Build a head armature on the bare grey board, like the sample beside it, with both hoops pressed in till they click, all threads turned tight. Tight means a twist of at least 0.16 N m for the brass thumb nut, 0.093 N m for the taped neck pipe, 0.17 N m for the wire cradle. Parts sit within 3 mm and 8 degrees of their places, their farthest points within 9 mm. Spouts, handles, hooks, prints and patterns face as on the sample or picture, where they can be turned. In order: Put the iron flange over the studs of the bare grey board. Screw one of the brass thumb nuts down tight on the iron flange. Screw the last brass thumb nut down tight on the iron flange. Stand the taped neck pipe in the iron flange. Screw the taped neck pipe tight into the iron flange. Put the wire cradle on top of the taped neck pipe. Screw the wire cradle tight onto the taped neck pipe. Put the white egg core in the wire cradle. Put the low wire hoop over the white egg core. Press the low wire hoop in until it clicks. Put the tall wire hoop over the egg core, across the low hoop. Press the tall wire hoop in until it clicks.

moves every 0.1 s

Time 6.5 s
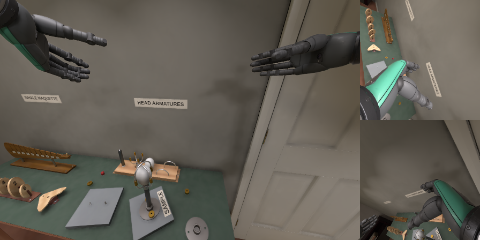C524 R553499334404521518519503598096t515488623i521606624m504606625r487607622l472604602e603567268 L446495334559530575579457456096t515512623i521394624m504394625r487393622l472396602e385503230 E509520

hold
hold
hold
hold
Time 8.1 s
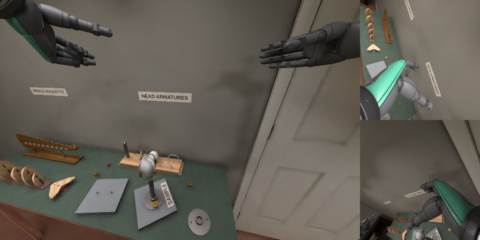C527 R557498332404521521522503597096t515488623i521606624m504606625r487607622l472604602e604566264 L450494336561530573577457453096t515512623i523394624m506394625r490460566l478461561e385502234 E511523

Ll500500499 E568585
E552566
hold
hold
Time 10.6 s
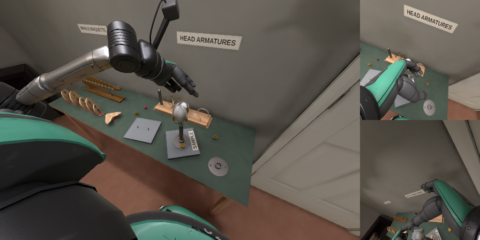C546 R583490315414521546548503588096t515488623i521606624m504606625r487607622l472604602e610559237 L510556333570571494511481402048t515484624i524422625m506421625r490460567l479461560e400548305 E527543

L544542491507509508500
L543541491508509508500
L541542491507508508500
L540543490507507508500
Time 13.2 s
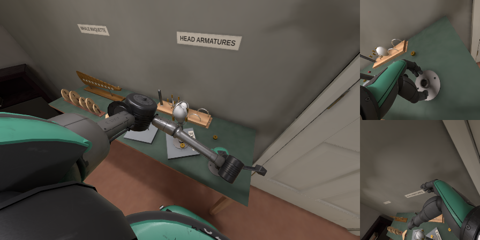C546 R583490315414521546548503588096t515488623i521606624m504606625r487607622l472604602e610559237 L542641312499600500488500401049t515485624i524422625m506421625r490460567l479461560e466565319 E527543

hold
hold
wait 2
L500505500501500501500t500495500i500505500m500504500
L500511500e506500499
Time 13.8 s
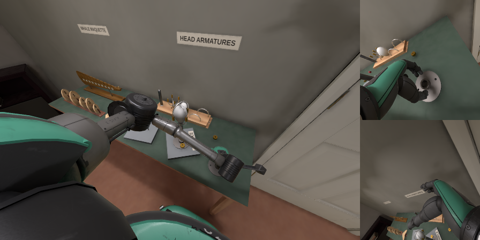C546 R583490315414521546548503588096t515488623i521606624m504606625r487607622l472604602e610559237 L542641312499600500488500401047t515484624i524422625m506422625r490460567l479461560e466565319 E527543

L499513500m500504500e507498499
L500511500t500496500i500504500m500504500e506497500
L500506500i500504500m500504500e504498500
Lt500497500i500504500m500504500
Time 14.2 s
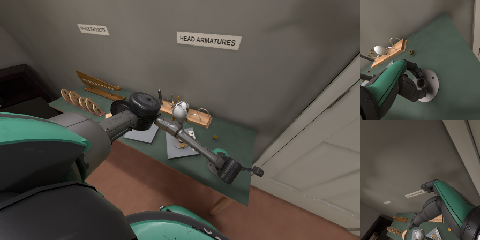C546 R583490315414521546548503588096t515488623i521606624m504606625r487607622l472604602e610559237 L542646312499600501488501401035t515479624i524429625m506428625r490460567l479461560e469564319 E527543

L499501500t500497500i500504500m500504500
Lt500497500i500504500m500504500
Lt500496500i500504500m500504500
Li500504500m500504500
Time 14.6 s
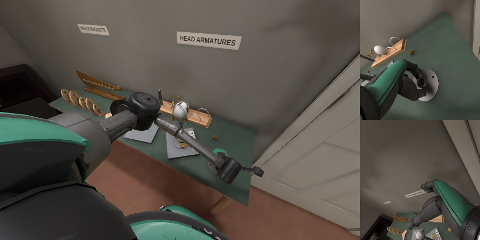C546 R583490315414521546548503588096t515488623i521606624m504606625r487607622l472604602e610559237 L542646312499600501488500401030t515477624i524433625m506432625r490460567l479461560e469564319 E527543

Lt500496500i500501500m500504500
Lt500501500i500499500m500504500
Lt500496500i500502500m500501500r500500499
Lt501488497i499506498m500504498r500500497l500500498
Lt502479495i499510498m500507497
Lt502478494i498510497m500509496r500500497l500500497
Li498511497m500510496r500500497
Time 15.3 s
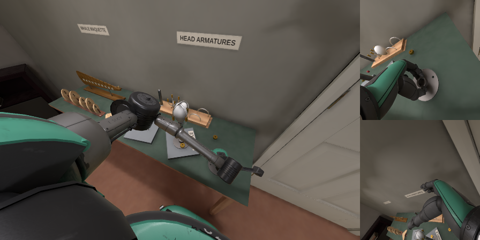C546 R583490315414521546548503588096t515488623i521606624m504606625r487607622l472604602e610559237 L542646312499600501488500401025t515474624i524434625m506435625r490460564l479461557e469564319 E527543

Lt502479494r500500497l501499497
Lr500500497
L499495501r500500497l501499498
L499484503r500500497l500500498
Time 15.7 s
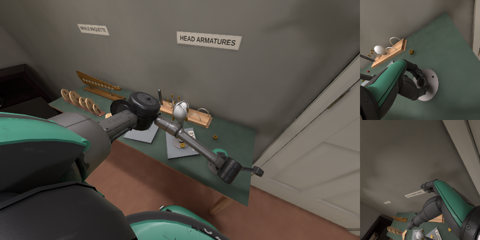C546 R583490315414521546548503588096t515488623i521606624m504606625r487607622l472604602e610559237 L542645312498600500488500401025t515474624i523434625m506435625r490460560l479460554e469564319 E527543

L500473513500499500500
L500468528500497500500r500499498l500500498
L498466541500496500500
L497466547500496500500
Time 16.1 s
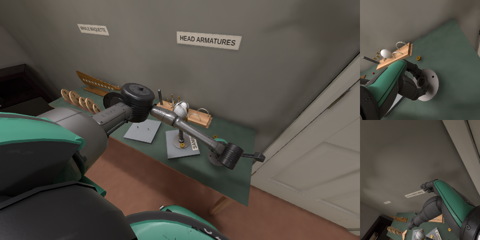C546 R583490315414521546548503588096t515488623i521606624m504606625r487607622l472604602e610559237 L542634322498600500491500400025t515474624i523434625m506435625r491460558l479460552e465557323 E527543

L496466548500496500500r499499499l500499499
L493468548501496500500
L490467547501497500500
L487468547500497500500i499511497m499509497r500499499l500499499
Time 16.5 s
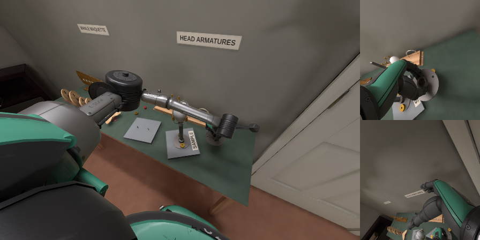C546 R583490315414521546548503588096t515488623i521606624m504606625r487607622l472604602e610559237 L540623338499600501495500400025t515474624i523434625m506435625r490459557l479459551e458548326 E527543

L483468546500497500500
L478469544
L473471542
L469473540501499500500
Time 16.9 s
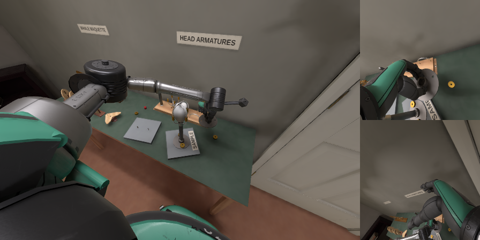C546 R583490315414521546548503588096t515488623i521606624m504606625r487607622l472604602e610559237 L531609358499600500498500400024t515474624i524434625m506435625r490458556l478458551e448542327 E527543

L464475538
L459477534
L454481530
L450485525500501500500
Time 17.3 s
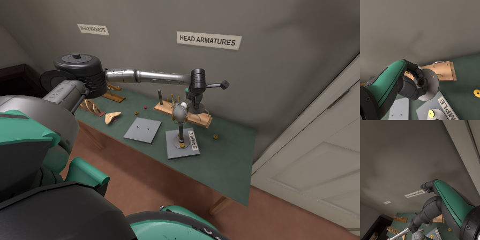C546 R583490315414521546547503588096t515488623i521606624m504606625r487607622l472604602e610559237 L515601373499600501499501400024t515474624i524434625m506435625r490458556l478458551e434537325 E527543

L448489520
L445493516500502500500
L444498511500502500500
L443502507500503500500
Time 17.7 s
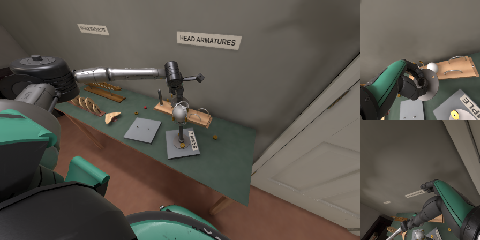C546 R583490315414521546547503588096t515488623i521606624m504606625r487607622l472604602e610559237 L493598380499600501497501400024t515474624i524434625m506435625r490458556l478458551e416536319 E527543

L444507503499503500500
L444511499499503500500
L445516496500504500500
L447519494500505500500
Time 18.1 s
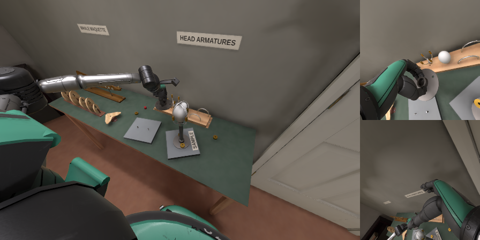C546 R583490315414521546547503588096t515488623i521606624m504606625r487607622l472604602e610559237 L471602380500600500492500400024t515474624i524434625m506435625r490458556l478458551e400537307 E527543

L449524491500505500500
L452527489500505500500
L455533486500505500500
L460536485500506500500
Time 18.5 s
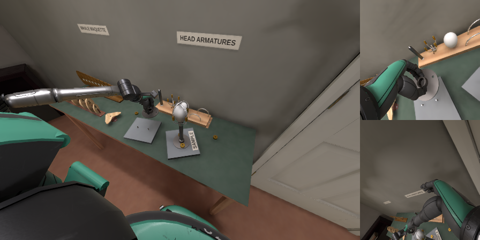C546 R583490315414521546547503588096t515488623i521606624m504606625r487607622l472604602e610559237 L452614376500600501485501401024t515474624i524434625m506435625r490458556l478458551e390538295 E527543

L464539484500506500500t501480494i498512497r500499500
L470540484500506500500
L478537487500505500500
L488530492
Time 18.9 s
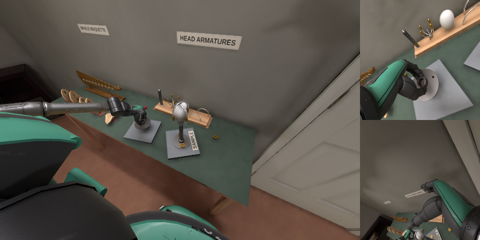C546 R583490315414521546548503588096t515488623i521606624m504606625r487607622l472604602e610559237 L439630370499600501477500403024t515474624i524434626m506435625r490457556l478458551e387538290 E527543

L496518497500501500500
L500508499
hold
L500498500
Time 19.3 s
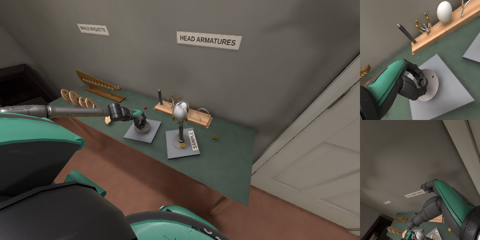C546 R583490315414521546548503588096t515488623i521606624m504606625r487607622l472604602e610559237 L438635370499600501476500403024t515474624i524434626m506435625r490457556l478458551e388539291 E527543

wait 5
L501498500
hold
hold
L499499500500501498500
L499500500501501497500
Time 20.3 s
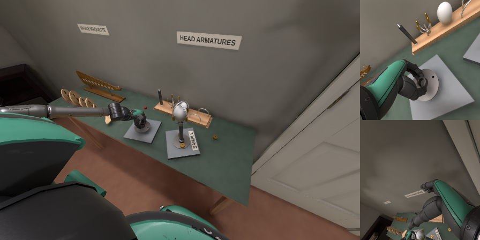C546 R583490315414521546548503588096t515488623i521606624m504606625r487607622l472604602e610559237 L438635370500600501475501403024t515474624i524434626m506435625r490457556l478458551e388539291 E527543

L498503500
L500506500500500499500
L500507500
L500507500
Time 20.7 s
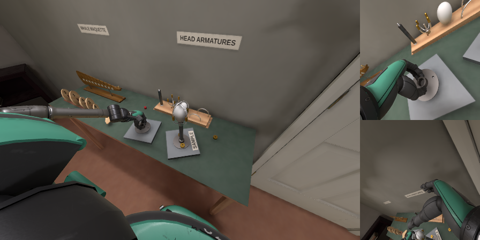C546 R583490315414521546548503588096t515488623i521606624m504606625r487607622l472604602e610559237 L438637370502600501475502403024t515474624i524434626m506435625r490457556l478458551e388540292 E527543

L500507499
L500506499
hold
L500500500
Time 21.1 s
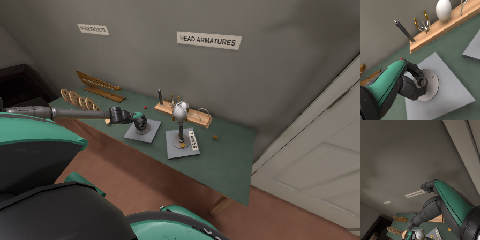C546 R583490315414521546548503588096t515488623i521606624m504606625r487607622l472604602e610559237 L438640370502600501475501403024t515474624i524434626m506435625r490457556l478458551e389540293 E527543

hold
hold
hold
L500499500500501500500t501490497i499506498m500505498
L500498500t499500500i500501500m500501500
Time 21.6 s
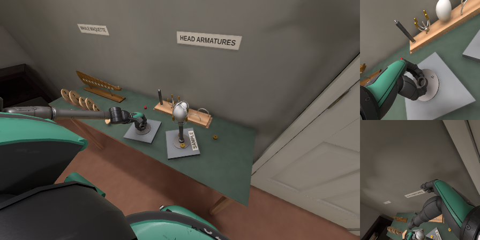C546 R583490315414521546548503588096t515488623i521606624m504606625r487607622l472604602e610559237 L438640370502600501475502403024t515474624i524434626m506435625r490457556l478458551e389540293 E527543

L500491500t500501500i500499500m500499500
L501483500t500501500i500498500m500498500
L500480499t501501500i500497500m500497500
L500483499500499500500t501503500i500494500m500495500r500501501l500501501
